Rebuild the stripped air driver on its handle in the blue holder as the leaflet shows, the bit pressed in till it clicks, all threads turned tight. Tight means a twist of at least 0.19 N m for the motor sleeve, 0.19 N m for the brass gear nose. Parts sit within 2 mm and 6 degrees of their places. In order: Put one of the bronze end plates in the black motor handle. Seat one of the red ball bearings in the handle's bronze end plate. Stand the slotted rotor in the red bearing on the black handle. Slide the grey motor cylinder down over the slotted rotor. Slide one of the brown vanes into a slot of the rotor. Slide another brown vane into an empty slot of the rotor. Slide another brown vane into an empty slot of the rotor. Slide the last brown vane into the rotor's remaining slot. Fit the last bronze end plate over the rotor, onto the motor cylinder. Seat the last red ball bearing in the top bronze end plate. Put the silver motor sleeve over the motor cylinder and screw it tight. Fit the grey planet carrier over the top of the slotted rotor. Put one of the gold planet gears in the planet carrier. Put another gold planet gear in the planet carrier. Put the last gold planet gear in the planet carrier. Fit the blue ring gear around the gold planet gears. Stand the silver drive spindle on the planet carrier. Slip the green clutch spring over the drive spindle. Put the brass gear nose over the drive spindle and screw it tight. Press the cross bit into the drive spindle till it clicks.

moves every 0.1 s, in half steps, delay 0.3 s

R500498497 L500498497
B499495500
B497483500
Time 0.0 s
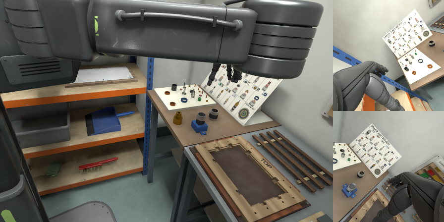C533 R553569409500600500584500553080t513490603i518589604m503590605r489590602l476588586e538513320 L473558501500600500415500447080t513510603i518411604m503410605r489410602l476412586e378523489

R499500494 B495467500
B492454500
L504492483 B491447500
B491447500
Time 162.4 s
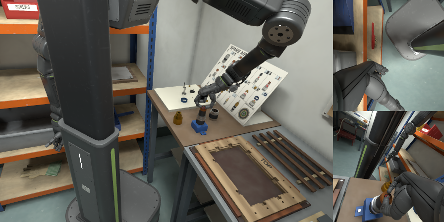C533 R550614437495599487402497521006t515524591i515550592m505537556r492535550l482534546e579517392 L381686435465558427488419442080t513510603i518411604m503410605r489410602l476412586e395568450

Ri499503499r500500503l500499503
Rm500500503l500500503
R500498500m500500502
R500492500r500500501l500500501
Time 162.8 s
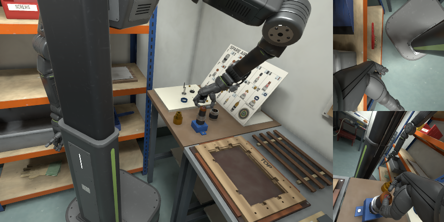C533 R550614437495599487402497521011t515522591i514556592m505536560r492535552l482533548e579517392 L381686435465558427488419442080t513510603i518411604m503410605r489410602l476412586e395568450

R500484500
R497474501i500499500r500499501
R498464499
R498460499
R498460499r500500501
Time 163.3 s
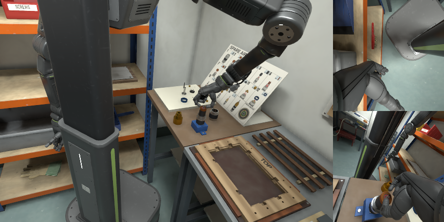C533 R551613437495599487402498521011t514523591i514556591m505536562r492535554l482533550e579516392 L381686435465558427488419442080t513510603i518411604m503410605r489410602l476412586e395568450

R497470501
hold
hold
hold
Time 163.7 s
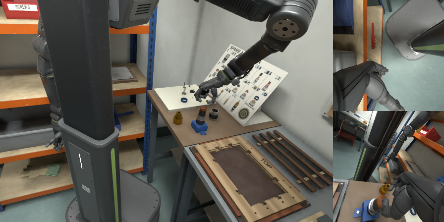C533 R551607436495599487402498521011t514523591i514556591m505536562r492534555l482533550e579512389 L381686435465558427488419442080t513510603i518411604m503410605r489410602l476412586e395568450

hold
Rt500500501i500501502m500500501
Rt501495507i499508509m500501510
Rt500483513i501519513m499509527
Rt500474512i504528510m499534539
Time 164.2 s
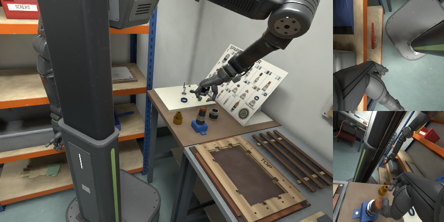C533 R551605437495599487402498521011t514523591i514556592m505536562r492534556l482533550e579511388 L381686435465558427488419442080t513510603i518411604m503410605r489410602l476412586e395568450

Rt498474506i504522504m500550531
Ri505510500m501539514
Rt499492499i503504499m501524502
Rt499496499
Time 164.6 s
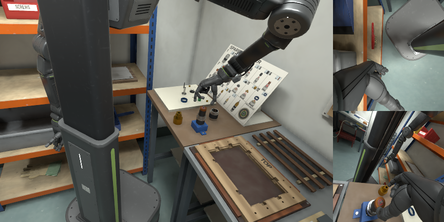C533 R550605437495599487402498521054t514502605i516582606m504556599r492534556l482533550e579511388 L381686435465558427488419442080t513510603i518411604m503410605r489410602l476412586e395568450

hold
hold
R508486509t500505501i500494501m500494500
R517476520501500496500t500510501i500488501m500489500
